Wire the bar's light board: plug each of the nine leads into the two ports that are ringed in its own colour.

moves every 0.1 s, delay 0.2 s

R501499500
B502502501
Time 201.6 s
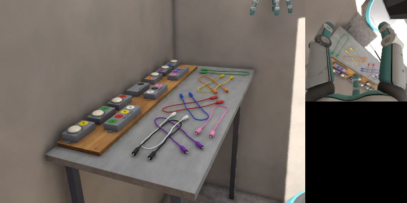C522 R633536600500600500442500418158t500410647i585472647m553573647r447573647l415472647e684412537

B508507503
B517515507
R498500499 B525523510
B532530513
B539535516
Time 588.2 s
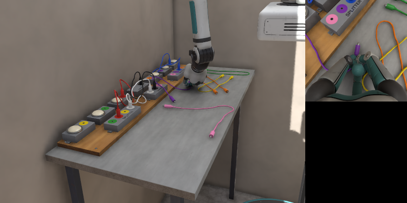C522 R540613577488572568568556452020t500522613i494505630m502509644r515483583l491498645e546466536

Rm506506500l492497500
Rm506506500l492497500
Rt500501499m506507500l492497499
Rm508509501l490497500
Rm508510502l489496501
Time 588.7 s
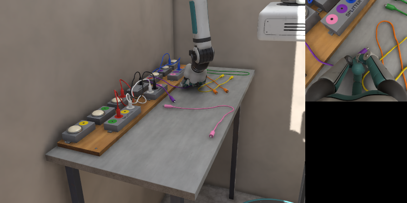C522 R540613577488572568568556452028t500522615i495503632m510518644r515482585l479494645e546466536

Rm509511503l490497502
Rm510513503l486496502
Rm509516504l484497503
Rt500501500m507517503l484498503
R502502500500500500500m501515503l487501503
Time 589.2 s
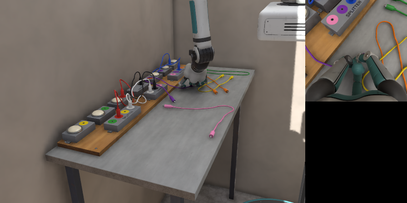C522 R540613577488572568568556453037t500521615i495503631m522528645r515482585l467488645e546466535

R502500500t500501501i492501491m496512503l492504503
R502490500m491508502l496507502
R502478500
R502467500m496489497l510500498
R502462500m502488498l510497498
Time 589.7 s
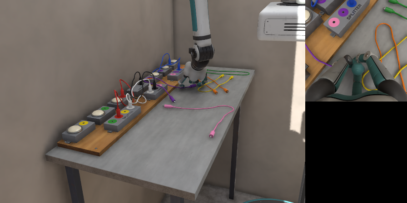C522 R540609577488572568568556453042t500521618i495503631m519538648r515482584l458492648e547464535

R502467500m503492499l507497499
R501482501
Rt500500499m501500500
Rm501500500
R501499500t500506485i490502488m496493501l508503501
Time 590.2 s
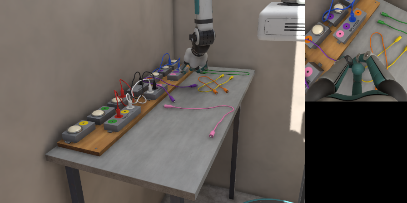C522 R540595577488572568568556453037t500522617i495503632m519528646r515482585l467489647e553449532

Ri490502488
Ri490502488m495493501l508503501
Ri491500488m495493500l508502500
Ri491500489m495493501l509503500
Ri491500489m494492499l510503499
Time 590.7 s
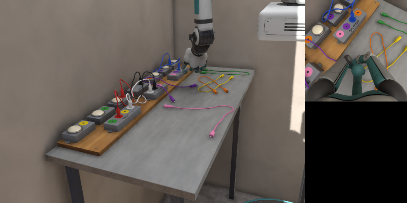C522 R540595577488572568568556453032t500522611i493505628m515521648r515482582l475492648e553449531

Rm495493498
hold
Ri490500488l502501499
hold
hold
R505497501498499496500
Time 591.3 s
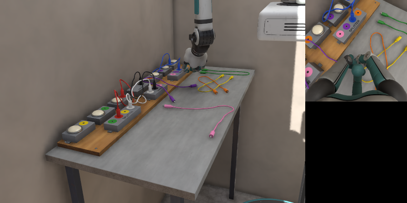C522 R540595577488572568568556453024t500523610i493505628m508512646r516482582l486496647e553449531

R508494502496497491500
R511491504493495486500i490500488
R513490504491494484500
R512489505488493485500
R512490504487492488500
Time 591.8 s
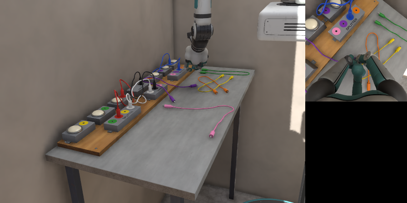C522 R544593578496578562578542453024t500523610i494505628m508512646r516483583l486496647e557444532

R512490504486491491500
R513491504485490494500
R512490505485490497500
R513490504486490500500
R512490504489490503500
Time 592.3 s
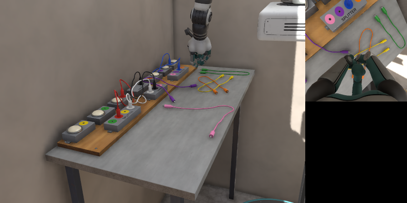C522 R550589580502591541590516460024t500523610i493505628m508512646r516482582l486496647e569434535

R513492503490490504500
R513492503492490505500
R512492504494491507500
R511492503496493506500
R510493502498496504500
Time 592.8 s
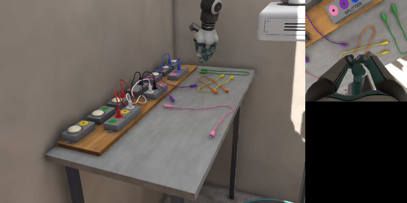C522 R556584581490597523595516473024t500523610i493505628m508512646r516482582l486496647e582428539

R507495501499498502500
R504498500
hold
hold
hold
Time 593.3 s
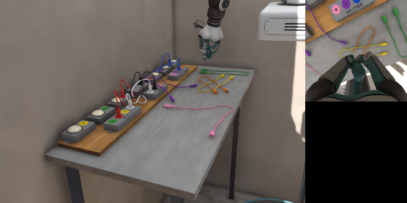C522 R559582582484597520595520478024t500523609i494505628m508512646r516482582l486496647e588426540

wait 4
R497501498501504499500
R493502496502509498500
R491503495502510497500
R490503495503514497500
R488505494505521495500
